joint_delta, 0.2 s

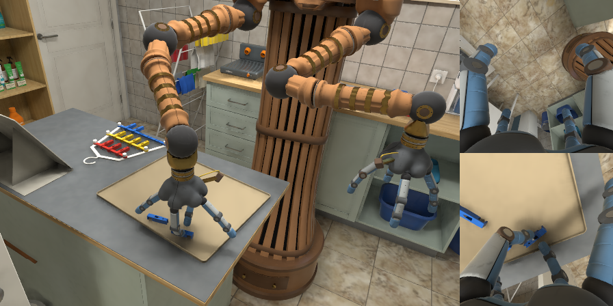R joints 26 85 -114 68 95 -66 40, 810 -176 41, 0 0 -100, 100 4 0, 20, tips 0 -20 179, 146 0 157, 0 20 179, -146 0 157. L joints -41 71 92 117 -72 -97 16, 579 377 150, 0 0 -100, 0 -100 0, 195, tips 0 110 179, 110 0 179, 0 -110 179, -110 0 179. Torso joints 455. Base. Camera 1440 141 704, -83 -25 -50, -32 94 6

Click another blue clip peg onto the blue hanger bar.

R498489498492491506498499t500500500i500500500m500500499r500500500 B500500500
